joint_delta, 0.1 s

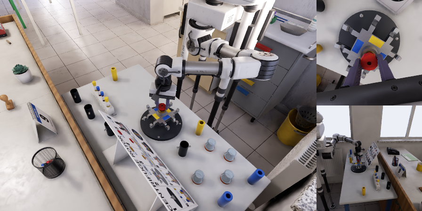R joints -78 103 84 133 77 86 -88, 581 61 131, -1 0 -100, 55 -84 0, 34. Torso joints 611. Base. Camera 1035 433 774, -51 -44 -74, -68 74 2

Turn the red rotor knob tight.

R502476490498508523759492 B500500500
